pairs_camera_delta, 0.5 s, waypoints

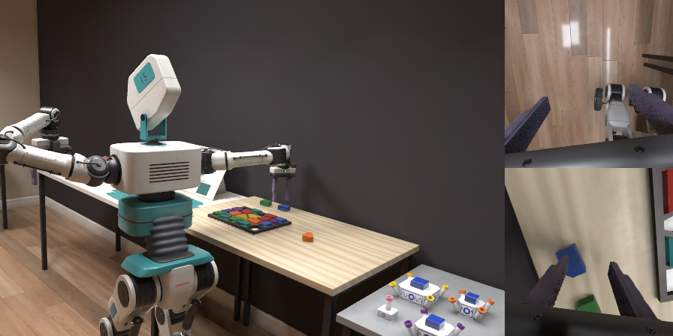R 147 159 2324, -6 98 19, -91 2 -42, 64. L -807 45 1800, -6 98 19, 60 -12 79, 128. Base. Camera 656, 5 -98 -19

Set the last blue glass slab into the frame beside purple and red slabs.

R: position x=+21 y=+17 z=+21 rotation rx=-1.2 ry=+24.0 rz=+4.0 | L: position x=+0 y=+0 z=+0 rotation rx=-0.2 ry=+0.0 rz=+0.1 | base forward=+0 left=+0 turn_left=+0.0
